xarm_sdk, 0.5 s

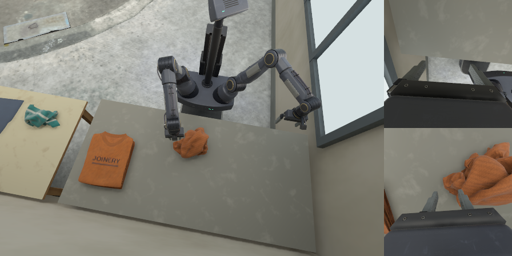R 514 -152 941, 0 0 -100, -23 97 0, 50. L 352 505 1074, 0 0 -100, 0 -100 0, 110. Base. Camera 893 -28 2069, -38 -2 -92, -16 99 4
right.set_servo_cartesian([514.4, -152.5, 940.5, 180.0, 0.0, -166.9])
right.set_gripper_position(386)
left.set_servo_cartesian([352.4, 505.2, 1073.9, 179.9, 0.1, 0.0])
left.set_gripper_position(850)
base.move(0.0, 0.0, 0.0)

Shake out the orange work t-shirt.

right.set_servo_cartesian([518.4, -142.4, 929.0, 180.0, -0.2, -148.1])
left.set_servo_cartesian([352.5, 505.3, 1073.8, 179.9, 0.1, 0.0])
base.move(0.1, 0.0, 0.0)
